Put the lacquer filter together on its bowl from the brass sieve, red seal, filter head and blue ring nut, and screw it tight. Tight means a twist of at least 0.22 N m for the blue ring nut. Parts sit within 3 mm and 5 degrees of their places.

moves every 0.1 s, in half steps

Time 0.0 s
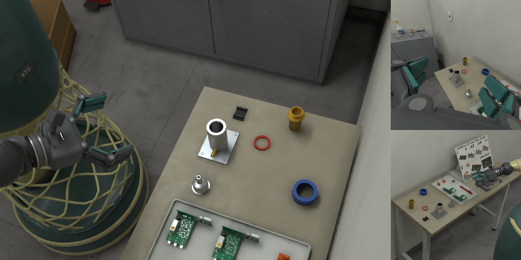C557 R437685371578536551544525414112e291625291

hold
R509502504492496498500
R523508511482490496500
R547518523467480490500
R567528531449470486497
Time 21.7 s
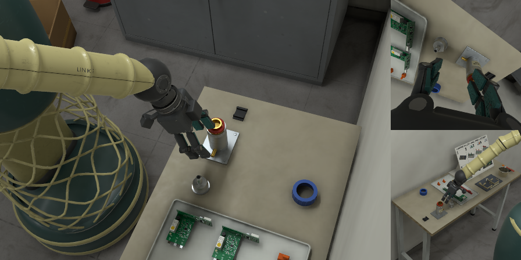C557 R473727385534594494519499598068e376592345

R460526449498532504500
R467528455499528502500
R476528466499522502500
R488526479499518502505
R497522488499514502500e514508507
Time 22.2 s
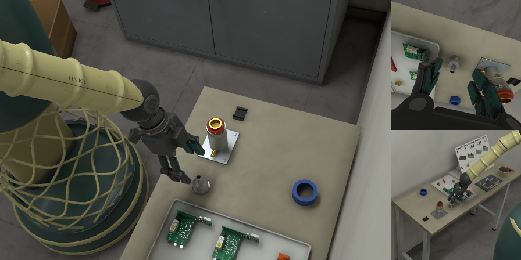C557 R465735374530594486543500590071e376589350

R502516492499508502500e513510502
R502508496500504500497
hold
hold
hold
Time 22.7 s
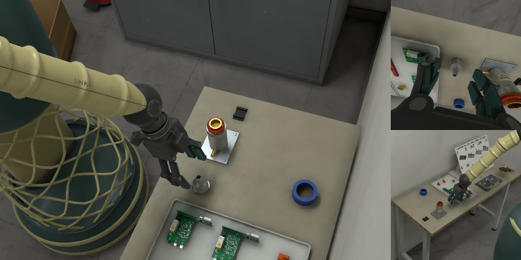C557 R466737373529595485547500589070e378590351

hold
R507522499
R515542496501498503490
R521554494
R517550493500500500485e538530503
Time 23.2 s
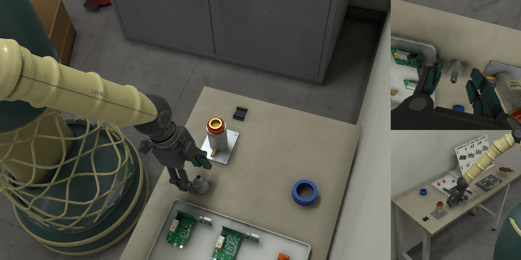C557 R469747372528595486546500589057e384595351

R512538495e529524505
R507524499
R503510499
R501502498
hold
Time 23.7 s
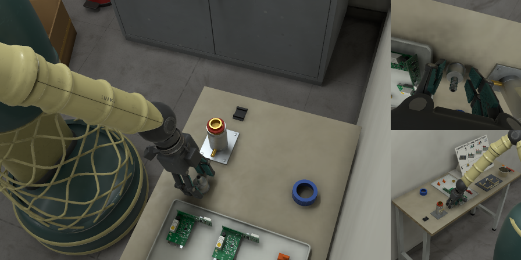C557 R470751371528595485546500589054e389599352

R500500500500500500471
hold
hold
hold
hold
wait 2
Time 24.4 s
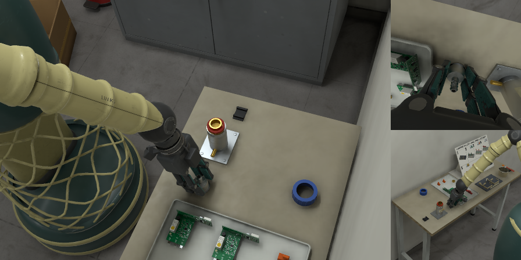C557 R470751371528595485546500589036e389599352

hold
R499480502500498500500
R496458505500496500500
R493434510500492500500e454472475
R495418520500488500500e446470469
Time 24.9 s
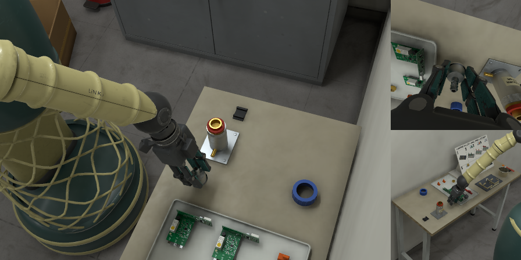C557 R469740373529595487542500591036e383595350

R503414530500488500500e451472478
R513418546500488500500e465480490
R526432562500488500500e487488505
R535448570500488500500e508496515
R537464569500490500500e521502521
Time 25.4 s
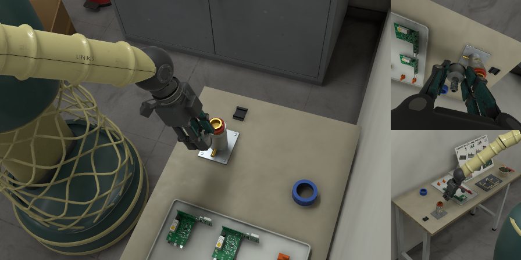C557 R475722388530595490531501595036e376590349

R537474565500490500500
R531484555502492501500
R523492545500494500500
R515502529501494498500
R506508514
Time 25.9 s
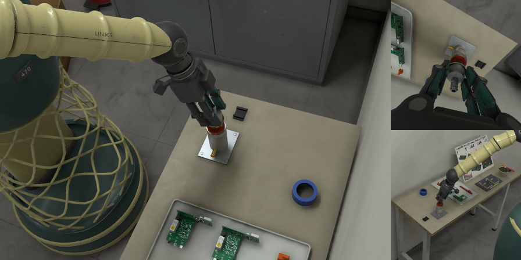C557 R482720400530595492525500597036e383591355

R503506504
hold
hold
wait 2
R497510501
R497520501e509508500
